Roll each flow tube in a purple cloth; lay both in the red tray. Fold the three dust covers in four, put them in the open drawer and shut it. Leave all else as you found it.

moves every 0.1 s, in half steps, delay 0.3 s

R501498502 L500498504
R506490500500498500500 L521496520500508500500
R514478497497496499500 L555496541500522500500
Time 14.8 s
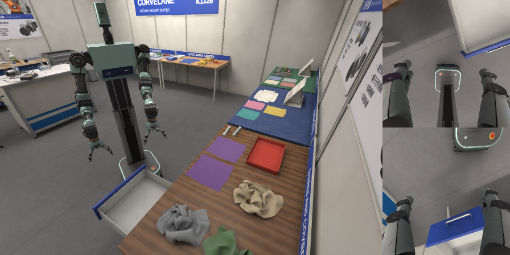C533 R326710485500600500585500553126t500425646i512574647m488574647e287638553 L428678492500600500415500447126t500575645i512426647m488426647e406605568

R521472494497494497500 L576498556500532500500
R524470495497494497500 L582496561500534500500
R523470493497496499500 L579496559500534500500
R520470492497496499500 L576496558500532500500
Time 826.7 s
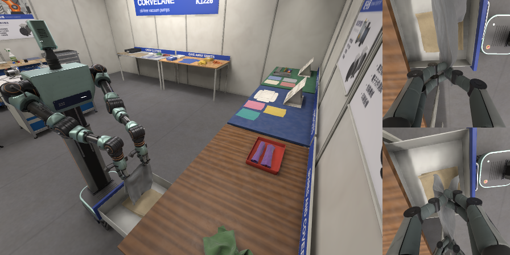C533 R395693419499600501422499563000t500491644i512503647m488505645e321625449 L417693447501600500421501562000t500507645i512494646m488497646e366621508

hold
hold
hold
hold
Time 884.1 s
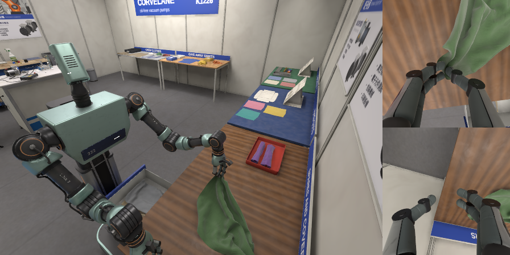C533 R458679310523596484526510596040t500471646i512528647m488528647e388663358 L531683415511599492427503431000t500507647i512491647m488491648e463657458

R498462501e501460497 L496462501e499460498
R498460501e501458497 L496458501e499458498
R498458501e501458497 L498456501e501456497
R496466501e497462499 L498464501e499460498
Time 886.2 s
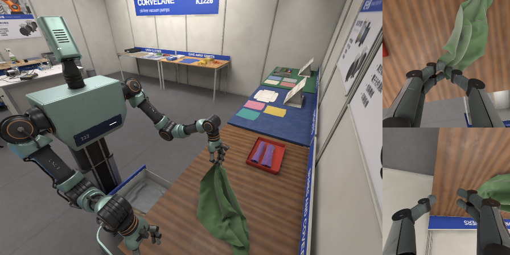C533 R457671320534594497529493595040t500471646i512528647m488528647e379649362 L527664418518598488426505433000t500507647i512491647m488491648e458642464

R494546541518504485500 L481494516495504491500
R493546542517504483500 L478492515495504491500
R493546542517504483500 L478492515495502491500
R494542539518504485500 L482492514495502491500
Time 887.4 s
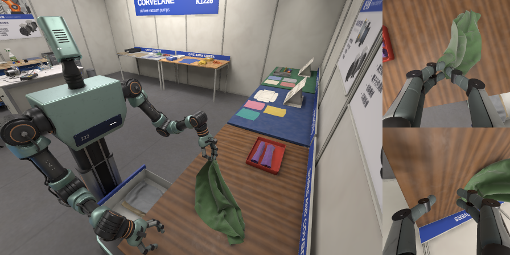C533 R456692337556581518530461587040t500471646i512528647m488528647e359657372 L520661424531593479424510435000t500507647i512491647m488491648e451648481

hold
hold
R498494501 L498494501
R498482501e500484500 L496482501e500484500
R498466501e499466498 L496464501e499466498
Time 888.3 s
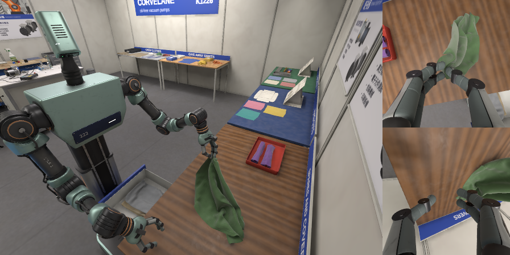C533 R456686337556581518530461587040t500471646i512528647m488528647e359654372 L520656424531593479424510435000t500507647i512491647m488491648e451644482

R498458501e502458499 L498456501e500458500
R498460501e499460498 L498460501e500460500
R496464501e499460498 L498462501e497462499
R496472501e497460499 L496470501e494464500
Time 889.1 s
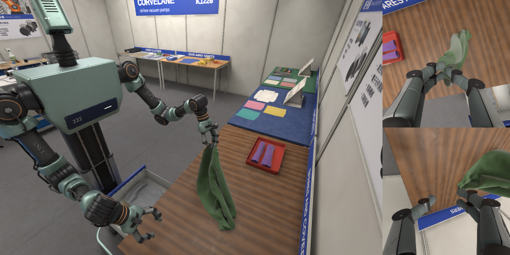C533 R456669338556581518530461587040t500471646i512528647m488528647e359636372 L520638424531593479424510435000t500507647i512491647m488491648e451626482

hold
hold
hold
hold
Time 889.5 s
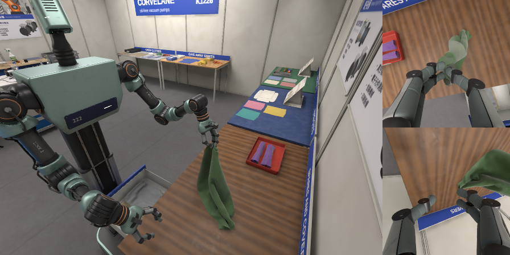C533 R456669337556581518530461587040t500471646i512528647m488528647e358635372 L520639424531593479424510435000t500507647i512491647m488491648e450625482

hold
hold
hold
hold
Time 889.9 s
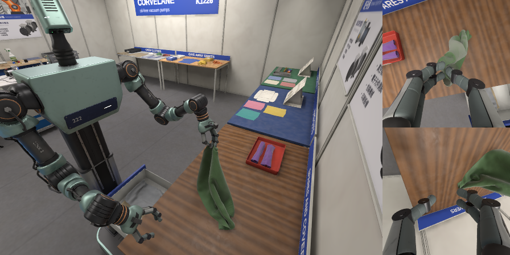C533 R456669337556581518530461587040t500471646i512528647m488528647e358635372 L520639424531593479424510435000t500507647i512491647m488491648e450625482

hold
hold
hold
hold
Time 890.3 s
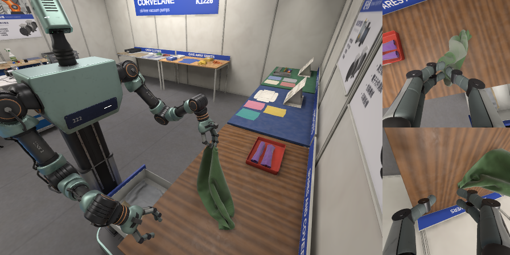C533 R456669337556581518530461587040t500471646i512528647m488528647e358635372 L520639424531593479424510435000t500507647i512491647m488491648e450625482

hold
hold
hold
hold
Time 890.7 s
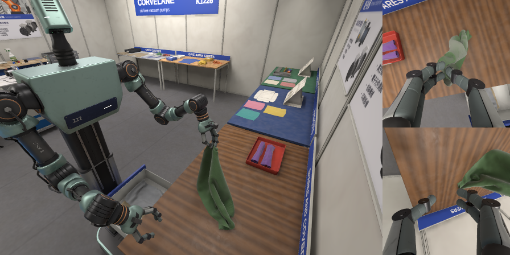C533 R456669337556581518530461587040t500471646i512528647m488528647e358635372 L520639424531593479424510435000t500507647i512491647m488491648e450625482

hold
hold
hold
hold
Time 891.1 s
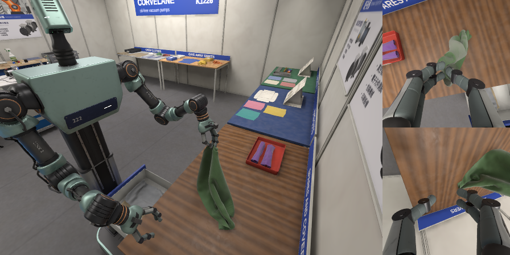C533 R456669337556581518530461587040t500471646i512528647m488528647e358635372 L520639424531593479424510435000t500507647i512491647m488491648e450625482

hold
hold
hold
hold
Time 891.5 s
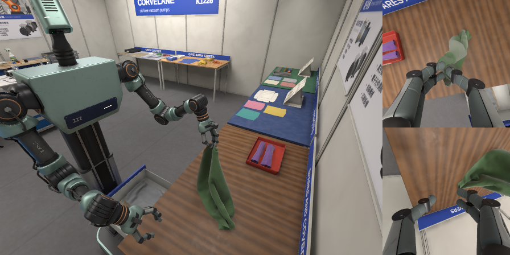C533 R456669337556581518530461587040t500471646i512528647m488528647e358635372 L520639424531593479424510435000t500507647i512491647m488491648e450625482

hold
hold
hold
hold
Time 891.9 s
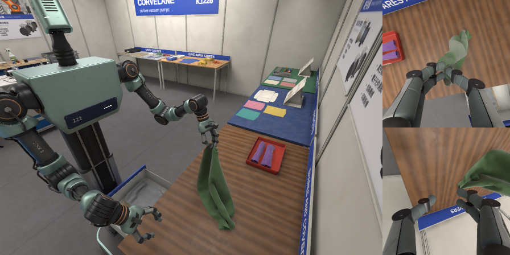C533 R456669337556581518530461587040t500471646i512528647m488528647e358635372 L520639424531593479424510435000t500507647i512491647m488491648e450625482

R493518509503494497500 L491488493499500496500
R488538518504490494500 L485478484496500495500
R484544519504488494500 L480474482495500493500
R485544521504488494500 L480474482495500493500
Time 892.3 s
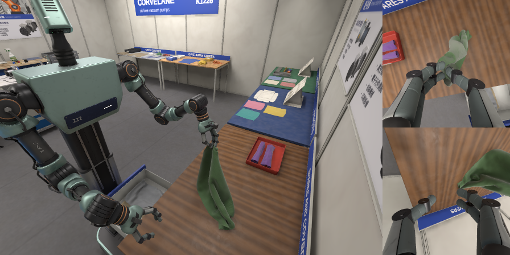C533 R456669338556581518529460587040t500471646i512528647m488528647e358635372 L520638424531593479424511435000t500507647i512491647m488491648e450625482

R485544521506488493500 L483476483496500495500
R486544520507488495500 L483476483496500495500
R486544520505488496500 L483476485496500495500
R486540520504488494500 L485480484496502495500
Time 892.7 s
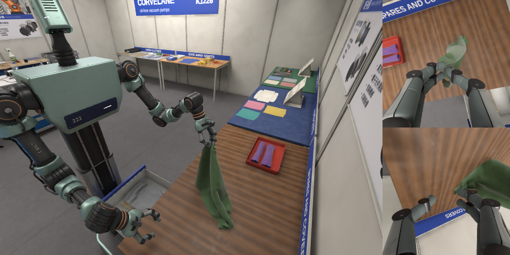C533 R453679342558577526519456588040t500471646i512528647m488528647e354636372 L516633420535590476425512435000t500507647i512491647m488491648e448627479

R490524513 L490486491
R495506504 L493494498499500498500
L496496501
hold
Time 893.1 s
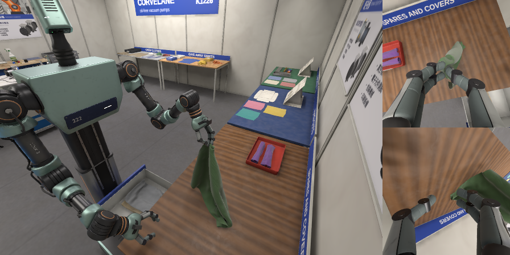C533 R450689347558574534510452587040t500471646i512528647m488528647e352636371 L514629416538588473425513435000t500507647i512491647m488491648e446628475

hold
hold
R500498500 L498498501
L500500500
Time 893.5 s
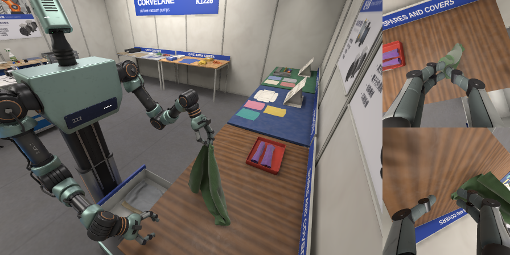C533 R450689347558574534510452587040t500471646i512528647m488528647e351636371 L513629416539588473425513435000t500507647i512491647m488491648e446628474

hold
hold
hold
hold
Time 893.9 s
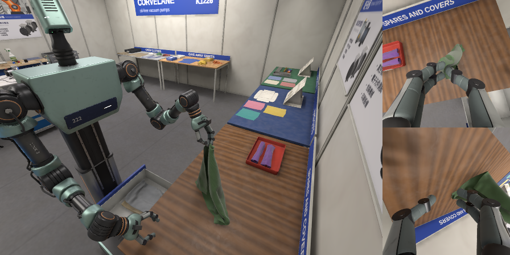C533 R451689347558574534510452587040t500471646i512528647m488528647e351636371 L514629416539588473425513435000t500507647i512491647m488491648e446628474

hold
hold
hold
hold
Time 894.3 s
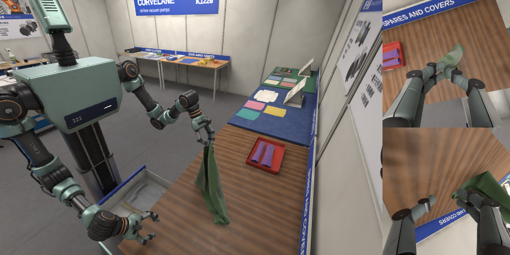C533 R451689347558574534510452587040t500471646i512528647m488528647e351636371 L514629416539588473425513435000t500507647i512491647m488491648e446628474

hold
hold
hold
hold
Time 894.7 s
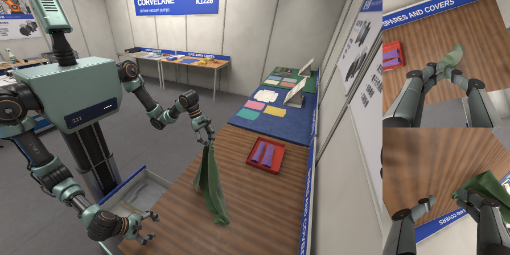C533 R451689347558574534510452587040t500471646i512528647m488528647e351636371 L514629416539588473425513435000t500507647i512491647m488491648e446628474

hold
hold
hold
hold
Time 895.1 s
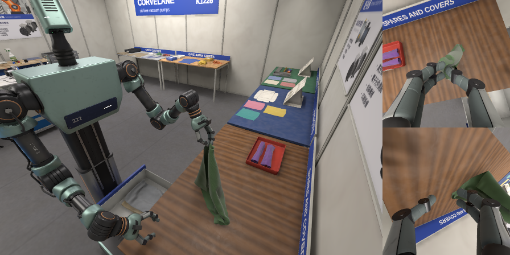C533 R451689347558574534510452587040t500471646i512528647m488528647e351636371 L514629416539588473425513435000t500507647i512491647m488491648e446628474

hold
hold
hold
hold
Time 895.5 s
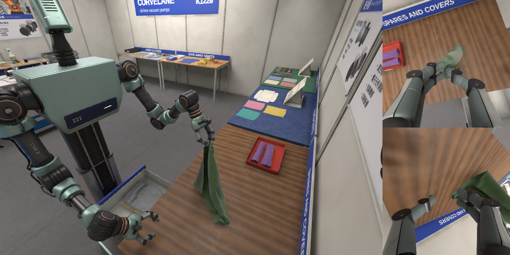C533 R451689347558574534510452587040t500471646i512528647m488528647e351636371 L514629416539588473425513435000t500507647i512491647m488491648e446628474

hold
hold
hold
hold
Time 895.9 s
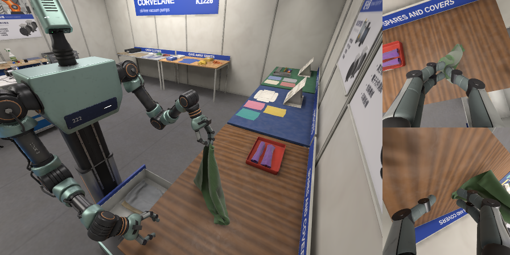C533 R451689347558574534510452587040t500471646i512528647m488528647e351636371 L514629416539588473425513435000t500507647i512491647m488491648e446628474

hold
hold
hold
hold
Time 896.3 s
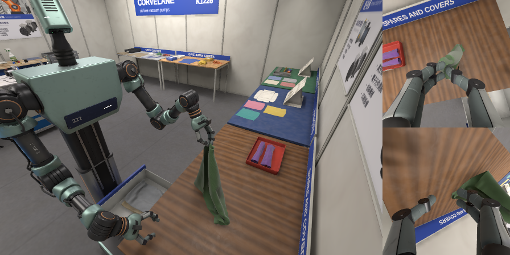C533 R451689347558574534510452587040t500471646i512528647m488528647e351636371 L514629416539588473425513435000t500507647i512491647m488491648e446628474

hold
hold
hold
hold
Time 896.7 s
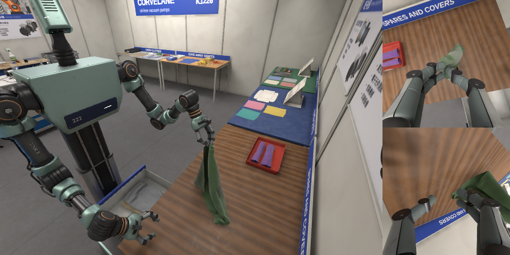C533 R451689347558574534510452587040t500471646i512528647m488528647e351636371 L514629416539588473425513435000t500507647i512491647m488491648e446628474

hold
hold
hold
hold
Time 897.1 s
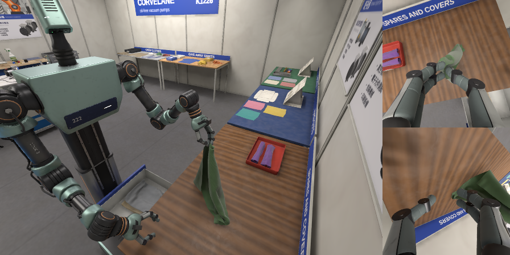C533 R451689347558574534510452587040t500471646i512528647m488528647e351636371 L514629416539588473425513435000t500507647i512491647m488491648e446628474

hold
hold
hold
hold
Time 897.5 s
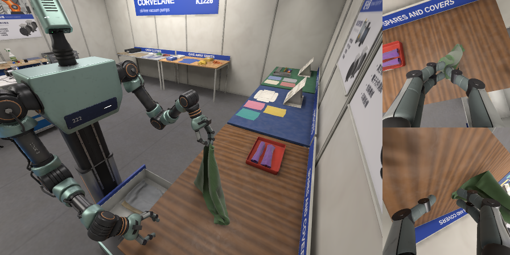C533 R451689347558574534510452587040t500471646i512528647m488528647e351636371 L514629416539588473425513435000t500507647i512491647m488491648e446628474

hold
hold
hold
hold
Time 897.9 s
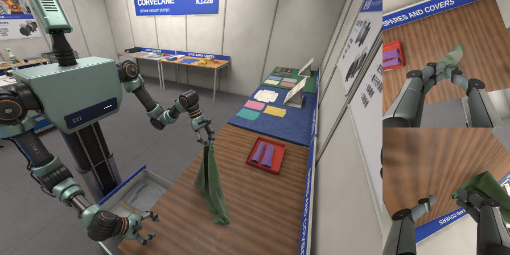C533 R451689347558574534510452587040t500471646i512528647m488528647e351636371 L514629416539588473425513435000t500507647i512491647m488491648e446628474

hold
hold
hold
hold
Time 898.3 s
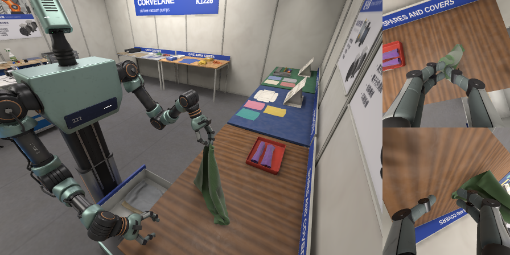C533 R451689347558574534510452587040t500471646i512528647m488528647e351636371 L514629416539588473425513435000t500507647i512491647m488491648e446628474

hold
hold
hold
hold
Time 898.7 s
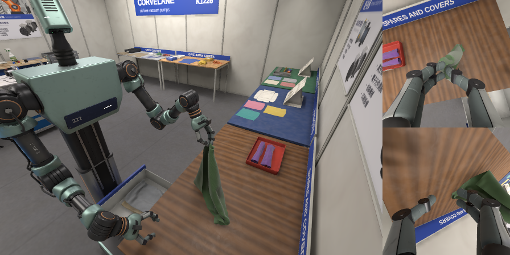C533 R451689347558574534510452587040t500471646i512528647m488528647e351636371 L514629416539588473425513435000t500507647i512491647m488491648e446628474

hold
hold
hold
R487498499501502504500 L481500496497504499500
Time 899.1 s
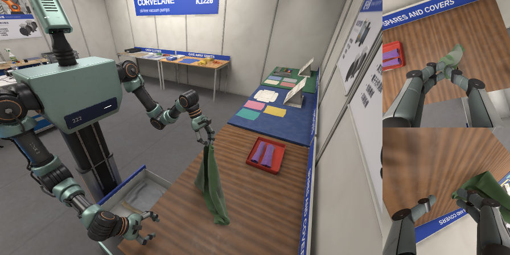C533 R451689347558574534510452587040t500471646i512528647m488528647e351636371 L514629416539588473425513435000t500507647i512491647m488491648e446628474

R476498499504504505500 L467504493496508500500
R469498497505506507500 L462504491495510498500
R469498497505506507500 L460504492495510498500
R471498496505506507500 L462504491495510498500
